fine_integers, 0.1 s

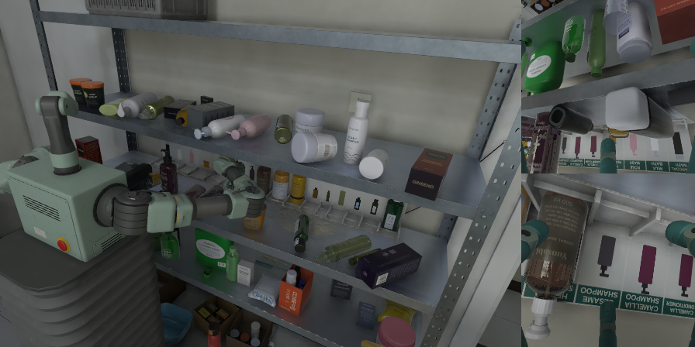R 710 -179 1075, 76 7 -65, 11 97 22, 109, tips 0 -63 147, 54 31 146, -54 31 146. L 326 394 1026, 46 -25 -85, 2 96 -27, 142, tips 0 82 147, 71 -41 147, -71 -41 147. Base. Camera -458 -815 1766, 81 38 -44, 44 -89 5
70952,-17876,107545,2433,22740,2025,10918,0,-6326,14684,5366,3120,14636,-5426,3087,14624,32608,39435,102637,-629,26345,-3652,14210,0,8200,14658,7107,-4104,14654,-7105,-4100,14656,0,0,0

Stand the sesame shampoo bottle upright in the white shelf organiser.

66920,-15939,107455,2114,25050,4503,10866,0,-6325,14689,5343,3096,14639,-5361,3153,14631,32625,39470,102625,-627,26350,-3639,14210,0,8202,14656,7109,-4105,14653,-7109,-4102,14653,-9,-3,-1
